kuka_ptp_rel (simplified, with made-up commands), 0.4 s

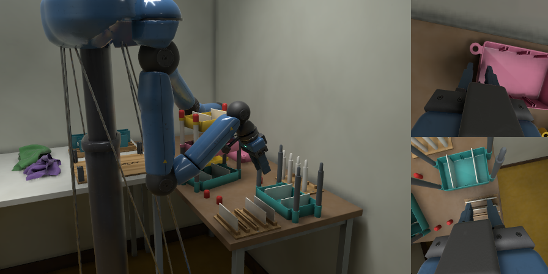R joints -15 -7 139 0 -106 0, 420 -125 200, 42 12 -90, 26 -97 0, 34. L joints 53 39 45 16 -66 -43, 510 691 47, 40 10 -91, 25 -97 0, 30. Torso joints 697. Base. Camera 40 -1262 636, 15 95 -27, 99 -16 -1

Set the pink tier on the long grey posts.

R: PTP_REL {A1 0.05, A2 -0.05, A3 0.06, A4 0.03, A5 0.01, A6 -0.03}
L: PTP_REL {A1 0.02, A2 1.33, A3 -5.91, A4 0.70, A5 4.41, A6 -1.52}
